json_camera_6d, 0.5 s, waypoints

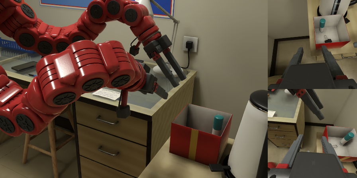R 55 10 742, 40 25 88, 87 21 -46, 50. L 135 -29 827, 56 83 3, -49 36 -79, 50. Camera 544, 1 -91 -41
{"right": {"position": [0.055, 0.010, 0.742], "rotation": [0.297, -0.946, 0.132, 0.866, 0.208, -0.455], "gripper": 0.050}, "left": {"position": [0.135, -0.029, 0.827], "rotation": [0.669, -0.425, -0.610, -0.493, 0.359, -0.792], "gripper": 0.050}}

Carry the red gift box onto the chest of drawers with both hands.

{"right": {"position": [0.049, 0.006, 0.741], "rotation": [0.297, -0.946, 0.127, 0.868, 0.212, -0.449], "gripper": 0.050}, "left": {"position": [0.131, -0.035, 0.830], "rotation": [0.671, -0.423, -0.609, -0.496, 0.355, -0.793], "gripper": 0.050}}
